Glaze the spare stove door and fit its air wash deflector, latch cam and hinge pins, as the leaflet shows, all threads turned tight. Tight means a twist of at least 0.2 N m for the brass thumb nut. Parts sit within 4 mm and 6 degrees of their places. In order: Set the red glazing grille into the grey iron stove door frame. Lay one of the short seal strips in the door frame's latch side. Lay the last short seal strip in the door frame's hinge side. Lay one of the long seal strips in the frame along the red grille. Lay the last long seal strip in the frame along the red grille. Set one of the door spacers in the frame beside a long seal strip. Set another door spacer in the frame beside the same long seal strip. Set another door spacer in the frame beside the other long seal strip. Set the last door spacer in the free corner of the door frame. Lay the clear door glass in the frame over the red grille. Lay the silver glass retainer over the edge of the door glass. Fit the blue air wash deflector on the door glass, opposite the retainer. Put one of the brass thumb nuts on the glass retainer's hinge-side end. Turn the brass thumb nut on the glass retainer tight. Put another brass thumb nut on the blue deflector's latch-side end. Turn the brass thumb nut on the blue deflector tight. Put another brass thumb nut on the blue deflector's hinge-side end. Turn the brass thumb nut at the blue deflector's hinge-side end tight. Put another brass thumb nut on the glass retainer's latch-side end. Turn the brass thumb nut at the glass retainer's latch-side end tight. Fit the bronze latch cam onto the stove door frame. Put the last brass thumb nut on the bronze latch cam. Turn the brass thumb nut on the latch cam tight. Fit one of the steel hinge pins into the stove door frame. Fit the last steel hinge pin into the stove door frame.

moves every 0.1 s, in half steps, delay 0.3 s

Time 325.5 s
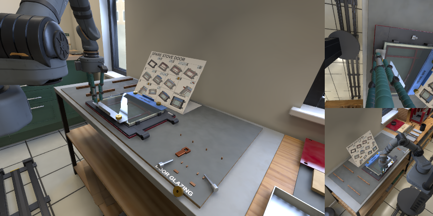C525 R424578431500600500492500600023e429461393

hold
hold
R502500500
hold
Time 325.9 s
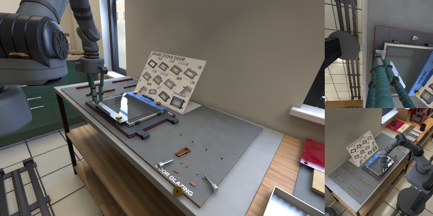C525 R424579431500600500492500600023e429461393

hold
R502500500500542500500
R502500500500586500500
R502500500500602500500
